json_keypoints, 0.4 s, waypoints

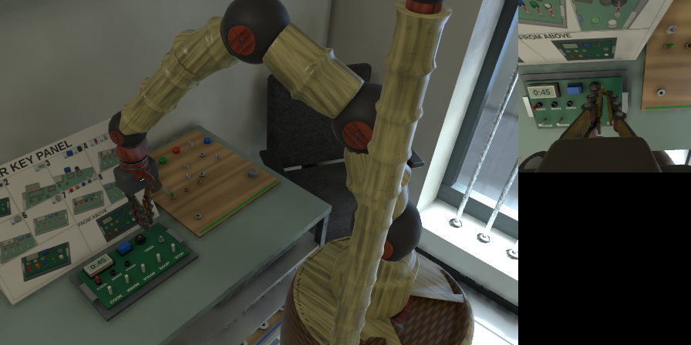R 576 185 89, 0 -1 -100, 0 -100 1, 7. Base. Camera -213 612 946, 53 -57 -63, -72 -70 2
{"arm": {"points": [576.4, 185.7, 209.2, 576.3, 198.3, 89.1, 576.4, 171.5, 89.3]}, "base": [0.0, 0.0, 0.000]}

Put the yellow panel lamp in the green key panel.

{"arm": {"points": [546.3, 273.9, 208.9, 545.8, 287.6, 88.9, 545.9, 260.7, 88.8]}, "base": [0.1, -0.1, 0.000]}
